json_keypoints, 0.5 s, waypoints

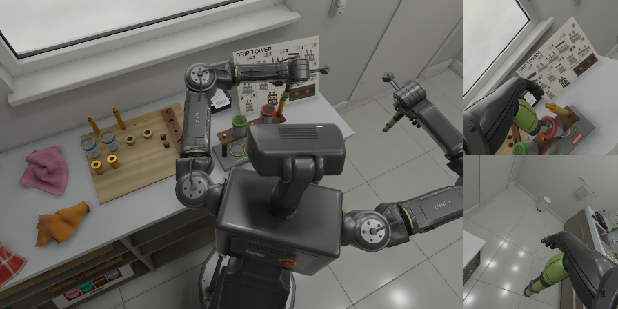R 489 -374 1134, -1 1 -100, 58 -82 -1, 96, tips 15 -12 123, 21 106 124, 4 106 125, -13 107 122, -28 104 102. L 555 48 1121, 1 1 -100, -91 -42 -1, 58, tips 15 -9 124, 24 -82 125, 7 -83 125, -10 -42 60, -22 -40 54. Base. Camera -262 68 1941, 51 10 -85, 23 -97 3
{"right": {"points": [489.7, -374.6, 1253.9, 455.5, -326.4, 1134.5, 522.5, -421.1, 1133.4], "thumb": [15.0, -12.0, 123.1], "index": [21.1, 105.6, 124.2], "middle": [4.0, 106.3, 125.3], "ring": [-12.5, 106.7, 121.6], "little": [-28.2, 104.4, 102.2]}, "left": {"points": [554.1, 46.9, 1240.6, 519.9, 31.5, 1120.1, 590.5, 64.3, 1121.1], "thumb": [15.1, -9.5, 124.2], "index": [24.4, -82.0, 125.3], "middle": [6.7, -82.6, 125.0], "ring": [-9.9, -41.8, 59.8], "little": [-22.0, -40.2, 54.0]}, "base": [0.0, 0.0, 0.000]}

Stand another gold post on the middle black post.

{"right": {"points": [489.4, -373.7, 1254.3, 455.3, -325.7, 1134.7, 522.3, -420.4, 1133.9]}, "left": {"points": [532.4, 165.5, 1242.9, 500.2, 146.4, 1122.4, 566.9, 187.1, 1123.5], "thumb": [15.2, -9.7, 124.5], "index": [24.5, -83.8, 125.2], "middle": [6.7, -84.3, 124.6], "ring": [-9.8, -40.0, 66.2], "little": [-21.9, -39.7, 58.5]}, "base": [0.0, -0.2, 0.000]}
